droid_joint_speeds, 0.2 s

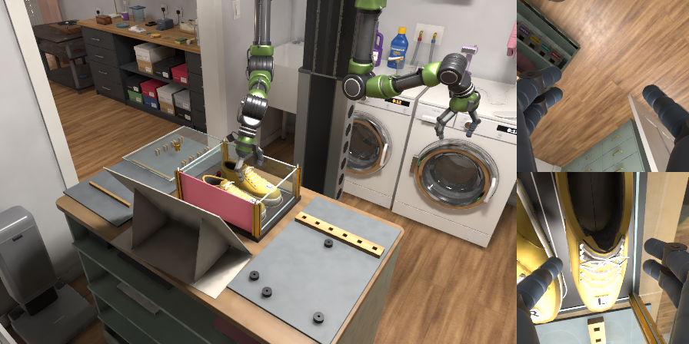R joints -29 9 85 -16 -68 -147, 503 -4 973, -16 0 -99, -99 2 16, 81, tips 0 -50 145, 12 48 147, -12 48 147. L joints 77 -7 127 -28 -90 -140, 112 577 1116, 0 0 -100, -57 82 0, 81, tips 0 50 146, 12 -48 147, -12 -49 147. Torso joints 837. Base. Camera 1478 670 1748, -70 -46 -55, -55 84 0

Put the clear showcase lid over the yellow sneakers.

[0.00, 0.02, 0.50, 0.03, -0.50, -0.14, 0.35, 0.000, 0.000, 0.000, 0.000, 0.000, 0.000, 0.000, 0.000, 0.000, 0.00, 0.00, 0.00, 0.00, 0.00, 0.00, 0.35, 0.000, 0.000, 0.000, 0.000, 0.000, 0.000, 0.000, 0.000, 0.000, 0.000, 0.000, 0.000, 0.00]
